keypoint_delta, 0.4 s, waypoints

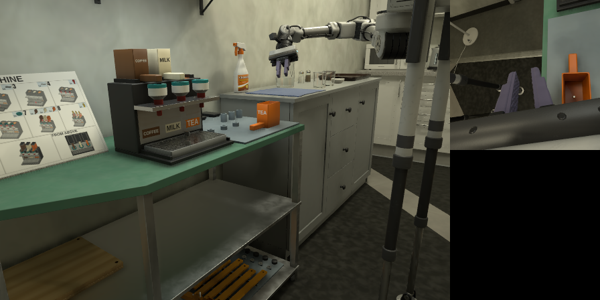R 225 74 1359, -16 69 -71, -89 21 41, 20. Base. Camera 1103, -1 27 96, 100 3 0

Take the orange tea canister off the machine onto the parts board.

R464558549462551566469535582
